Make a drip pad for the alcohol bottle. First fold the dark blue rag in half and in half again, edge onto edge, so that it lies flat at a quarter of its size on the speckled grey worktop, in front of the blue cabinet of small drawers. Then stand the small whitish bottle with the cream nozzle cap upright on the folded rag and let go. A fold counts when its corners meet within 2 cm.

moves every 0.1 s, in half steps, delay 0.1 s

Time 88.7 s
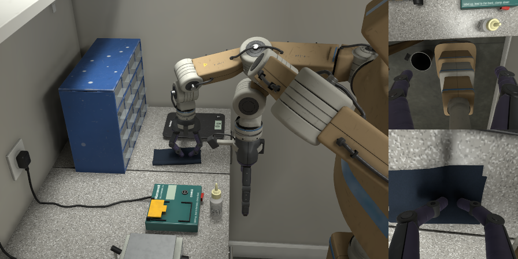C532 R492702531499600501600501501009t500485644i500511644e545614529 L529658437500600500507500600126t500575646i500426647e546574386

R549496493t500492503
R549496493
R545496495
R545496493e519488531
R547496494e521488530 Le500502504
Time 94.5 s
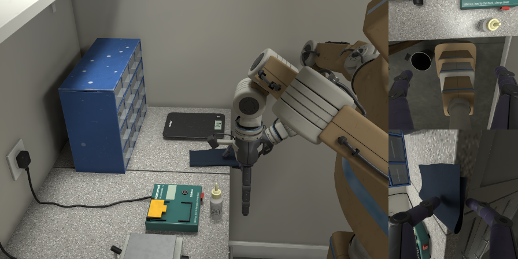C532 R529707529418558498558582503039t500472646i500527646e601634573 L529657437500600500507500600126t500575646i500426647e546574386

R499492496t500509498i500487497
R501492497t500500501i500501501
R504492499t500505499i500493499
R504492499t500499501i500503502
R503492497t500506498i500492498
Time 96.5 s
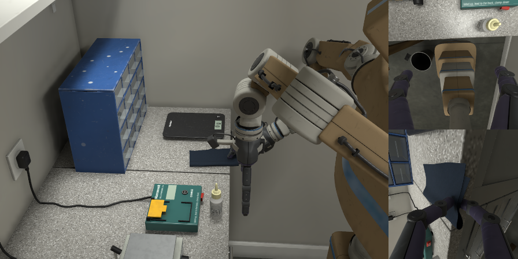C532 R530703528418558498558582503000t500494647i500511647e602633574 L529657437500600500507500600126t500575646i500426647e546574386

Rt500507497i500490496
R501494497499498498500i500488495
R501490497500498494500t500507496
R499482496499500487500
R496476495501500480500
R493474494499498477500
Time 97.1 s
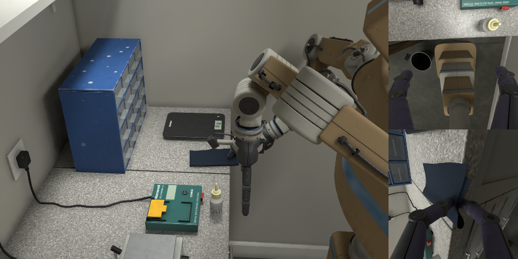C532 R529702528421562497562579503000t500495646i500511647e604629575 L529657437500600500507500600126t500575646i500426647e546574386

R491474495500498474500
R492474497501500471500t500508497i500487495
R487472501502500467500t500509496i500485494
R483470507504502462500t500510495i500484493
R480470508504502457500t500511495i500483493
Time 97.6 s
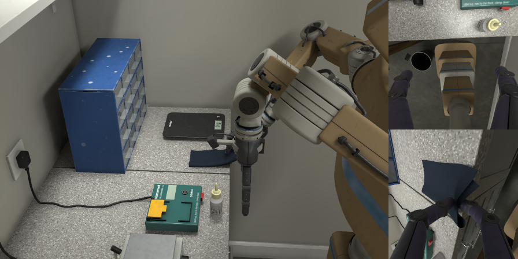C532 R527696527437578496578563504000t500495647i500511647e598619576 L529658437500600500507500600126t500575646i500426647e546574386

R475472503504502457500t500512494i500482492e404452465
R473476498504502457500i500480491e409450455
R473478496503502460500t500513493i500479490e416460452
R470482495502502462500t500514493i500478490e423468449
R470488495501500465500i500477489e428474445
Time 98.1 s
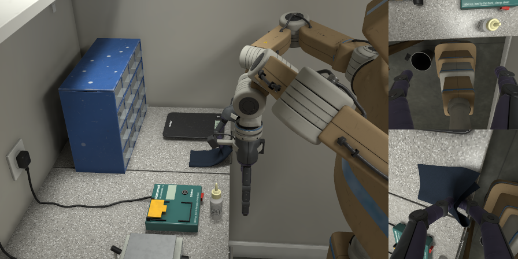C532 R521691528469595499595531504000t500495646i500511647e576608567 L529657437500600500507500600126t500575646i500426647e546574386

R473490496503500471500t500515492i500476488e437474446
R477490496502500478500t500516491i500474487e447480448
R490494496502500488500t500517491i500474486e470488469
hold
hold
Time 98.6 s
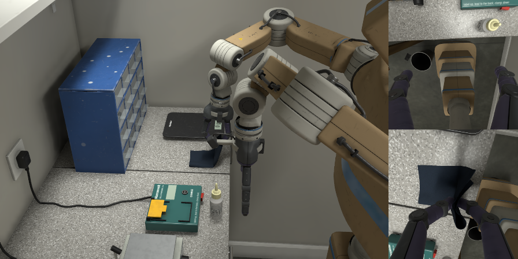C532 R515689528492600500600508504000t500495646i500511647e563602555 L529657437500600500507500600126t500575646i500426647e546574386

hold
hold
hold
R499498498
hold
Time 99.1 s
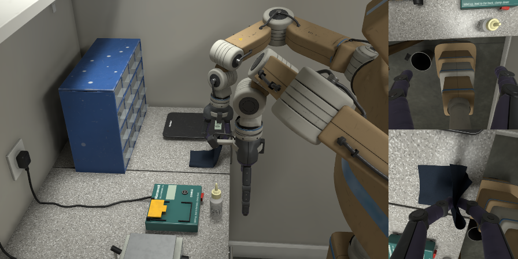C532 R515689528492600500600508504000t500495646i500511647e563602555 L529657437500600500507500600126t500575646i500426647e546574386

hold
hold
hold
hold
hold
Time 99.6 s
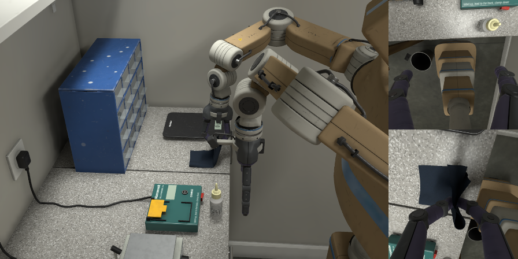C532 R514689528492600500600508504000t500495646i500511647e562602555 L529657437500600500507500600126t500575646i500426647e546574386

hold
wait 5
R501496497
R497496497500500496500
R490498496499500492500e475494471
R481500495501500491500e470488463
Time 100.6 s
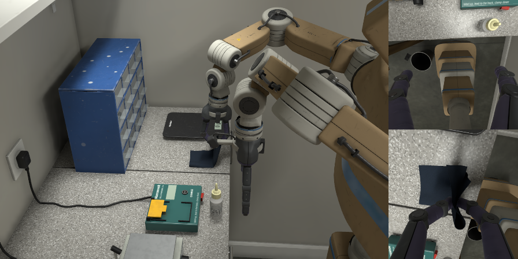C532 R514689528494600500600506504000t500495646i500511647e562602554 L529657437500600500507500600126t500575646i500426647e546574386

R474500495501500493500
R471504497501500493500
R473508498500500496500
R473510498
R475512497
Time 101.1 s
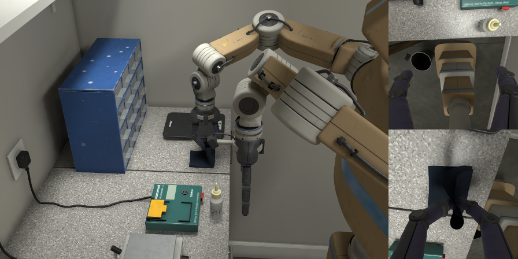C532 R506692527501600500600500504000t500496646i500511647e554602544 L529658437500600500507500600126t500575646i500426647e546574386

R479512496
R484510498
R488506498
R495504498
hold
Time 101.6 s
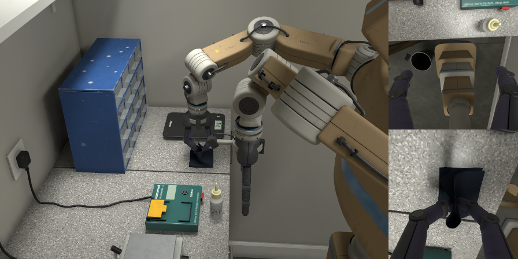C532 R501695527500600500600500504000t500496646i500511647e550605539 L529657437500600500507500600126t500575646i500426647e546574386

R501498497
hold
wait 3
R506496498
hold
hold
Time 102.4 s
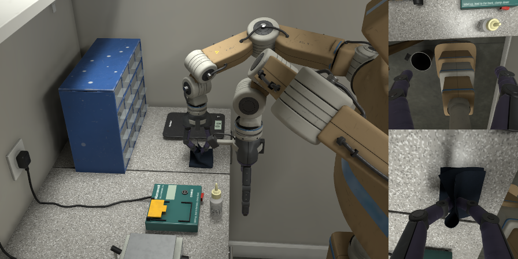C532 R501695527500600500600500504000t500496646i500511647e550605538 L529657437500600500507500600126t500575646i500426647e546574386

R504496499
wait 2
R503502497
R502508495
R500512496
R501510497
R503510497
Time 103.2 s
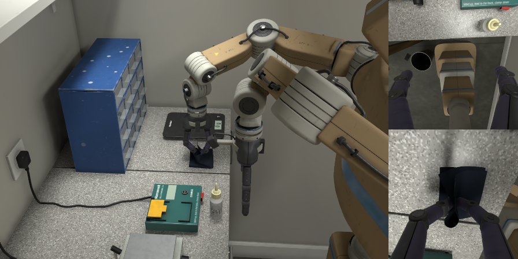C532 R500697527500600500600500504000t500496646i500511647e550606538 L529657437500600500507500600126t500575646i500426647e546574386

R503508497
R503504497
R503502497i500474487
Rt500511494i500480490
Rt500501498i500491496
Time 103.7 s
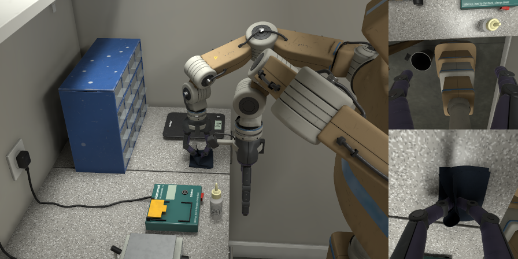C532 R500700527500600500600500504000t500496646i500511647e549608537 L529657437500600500507500600126t500575646i500426647e546574386

Rt500494500i500499499
Rt500493500i500501499
Rt500494500
Rt500497500
hold
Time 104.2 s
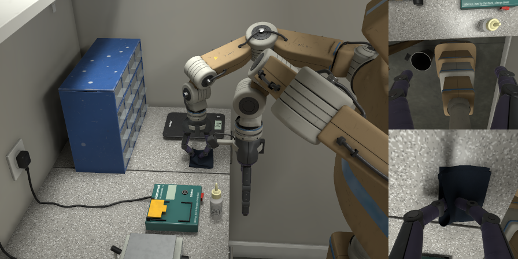C532 R500700526500600500600500504005t500489646i500510646e549608537 L529657437500600500507500600126t500575646i500426647e546574386

Rt500498500i500503500
R499496498
R497496499t500495500i500505500
R497498497
R497498497t500495500i500506500
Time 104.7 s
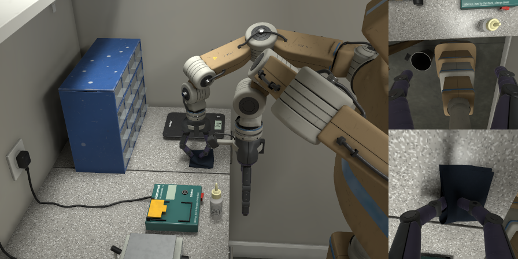C532 R499700527500600500600500504014t500484646i500515646e549608537 L529657437500600500507500600126t500575646i500426647e546574386

R497496499
R499496498t500495500i500506500
R499496496
R497496497t500494500i500506500
R497496497t500496500
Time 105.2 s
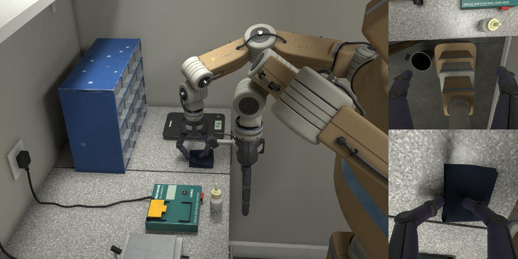C532 R498700526500600500600500504027t500478646i500522646e548608535 L529657437500600500507500600126t500575646i500426647e546574386

R497498499
R501498497
hold
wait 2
R504498499
R504502499
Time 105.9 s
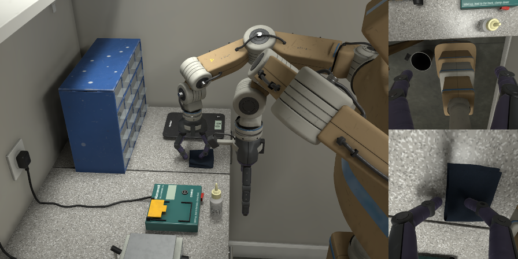C532 R497700526500600500600500504034t500474646i500525646e547609533 L529657437500600500507500600126t500575646i500426647e546574386

R504502499501500502500
R503500497
R501498497499500503500
R499498496500500504500
R495496498
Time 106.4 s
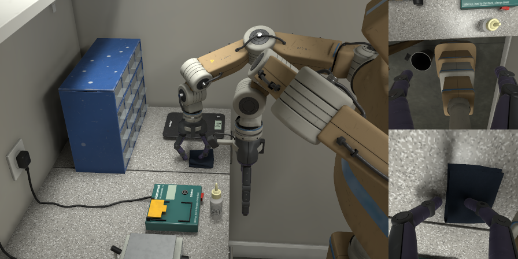C532 R497701526499600500600501504034t500474646i500525646e548609534 L529657437500600500507500600126t500575646i500426647e546574386

R492496497
R492496497501500502500
R495496498
R499496498499500503500
hold
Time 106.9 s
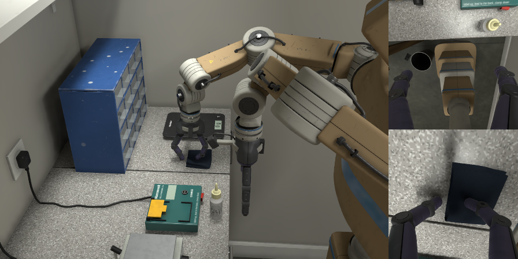C532 R494701526497600500600503504034t500474646i500525646e547610533 L529657437500600500507500600126t500575646i500426647e546574386

hold
hold
R501496497501500502500
R496496500
R489496500501500504500
R487496499500500504500
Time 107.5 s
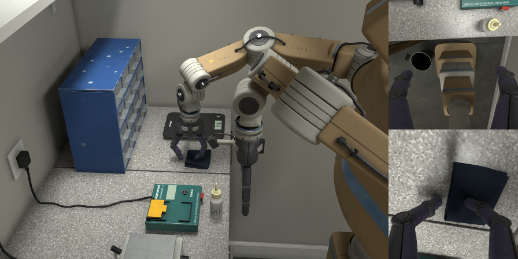C532 R493701527495600500600505504034t500474646i500525646e547610533 L529657437500600500507500600126t500575646i500426647e546574386

R483494500500500504500
R481494501500500506500
R483496500
R483496500500500506500
R485496500500500506500
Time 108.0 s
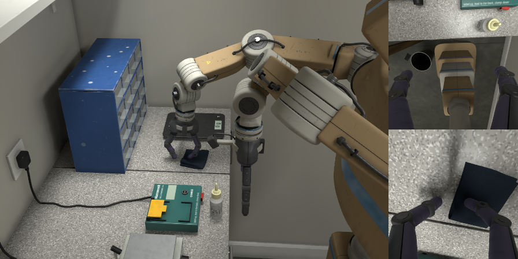C532 R488701527492600500600508504034t500474646i500525646e546611529 L529657437500600500507500600126t500575646i500426647e546574386

R487496499
R493496499501500504500
R497494499
R502488499
R506480498
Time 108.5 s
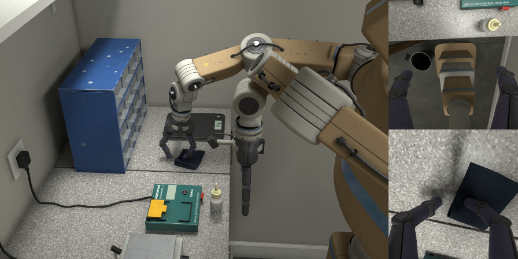C532 R484700527488599500599512504034t500474646i500525646e545612527 L529657437500600500507500600126t500575646i500426647e546574386

R507468495500500500500
R509462494
R507472497
hold
hold
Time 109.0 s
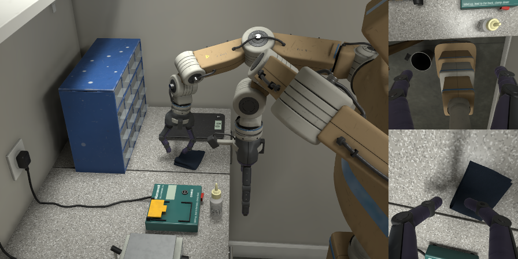C532 R484694527488599500599512505034t500474646i500525646e546608528 L529657437500600500507500600126t500575646i500426647e546574386

hold
hold
hold
R507496495
hold
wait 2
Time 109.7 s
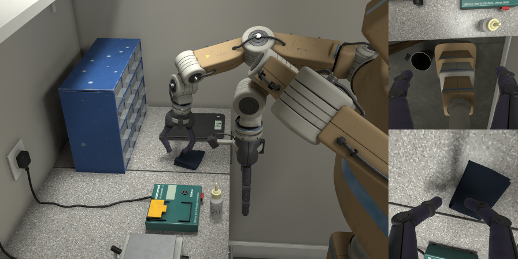C532 R484694527488599500599512505034t500474646i500525646e546608528 L529657437500600500507500600126t500575646i500426647e546574386

R517480489494504500500t500488500i500512500
R529460475487510501500t500484500i500516500
R542448464481516501500i500514500
R549446455477518501500
R552452447474518500500
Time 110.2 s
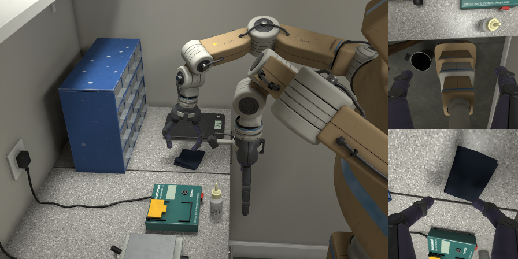C532 R490686521487599491599513495063t500460646i500539646e550603537 L529657437500600500507500600126t500575646i500426647e546574386

R554460442474520500500
R556466436474520500500
R557472432474518500500
R555478428473518498500e529508536
R552482425473520498500e525512531
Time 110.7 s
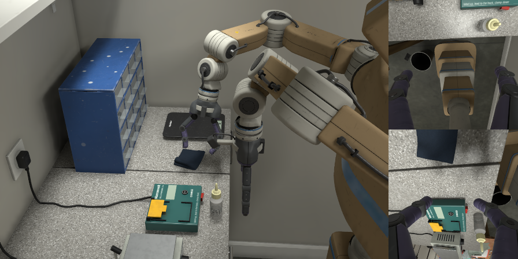C532 R503677505482594472596511475065t500459646i500541646e560603552 L529657437500600500507500600126t500575646i500426647e546574386

R548488420474518500500
R542496416477516501500
R538502413478514500500
R534504413480514499500
R527506422483512500500
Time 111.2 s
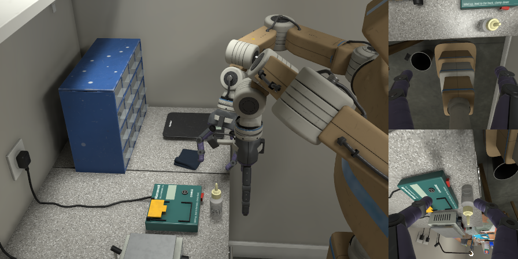C532 R514676484476587457591505459066t500459646i500541646e564608557 L529657437500600500507500600126t500575646i500426647e546574386

R521508433485510500500
R516506448489506500500
R512504461494504500500
R507502480496502501500
hold
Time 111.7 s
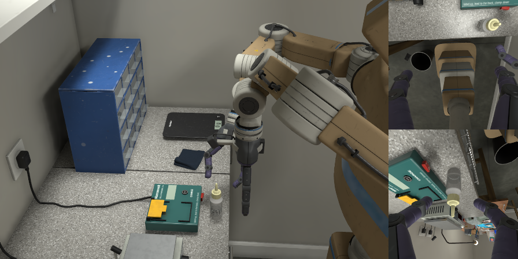C532 R518678470473582450588500452066t500459646i500541646e560613553 L529657437500600500507500600126t500575646i500426647e546574386

hold
hold
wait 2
R499496498
R499498498
hold
